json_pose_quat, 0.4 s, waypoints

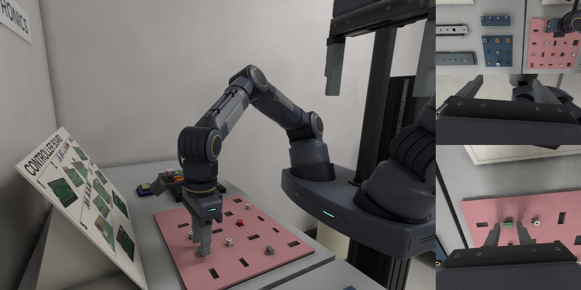R 560 76 27, 0 0 -100, 10 -99 0, 36. L 392 291 358, 0 0 -100, 0 -100 0, 110. Base. Camera 686 510 347, -35 -91 -21, -94 35 1
{"right": {"position": [0.560, 0.076, 0.027], "rotation": [0.000, 0.999, 0.051, -0.002], "gripper": 0.036}, "left": {"position": [0.392, 0.291, 0.358], "rotation": [0.001, 1.000, 0.000, -0.001], "gripper": 0.110}, "base": [0.000, 0.000, 0.000]}

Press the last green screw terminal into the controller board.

{"right": {"position": [0.560, 0.076, 0.015], "rotation": [0.000, 0.999, 0.051, -0.001]}, "left": {"rotation": [0.000, 1.000, 0.000, -0.001]}}
